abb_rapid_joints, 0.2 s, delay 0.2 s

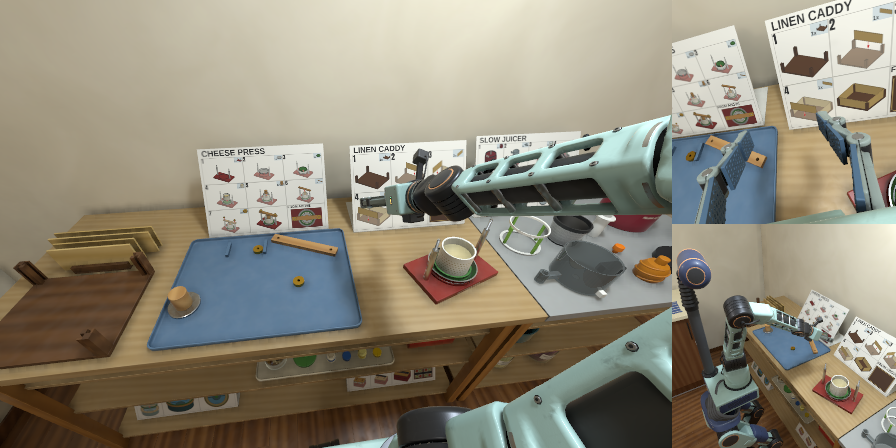R joints 100 24 93 132 23 -3 129, 557 -65 240, 80 14 -58, 15 -99 -3, 88. Torso joints 284. Base. Head -7 40. Camera 5 124 631, 77 -9 -64, -12 -99 0
MoveAbsJ [100.3,24.2,92.7,132.3,23.2,-2.6,129.5], vmax, fine, tool0;
g_MoveTo 87.8;
Set_torso [284.4];
Set_base [0.0,0.0,0.0];
Set_head [-7.0,39.5];

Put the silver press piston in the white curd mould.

MoveAbsJ [85.9,21.5,90.5,137.7,21.3,-12.1,138.1], vmax, fine, tool0;
g_MoveTo 82.8;
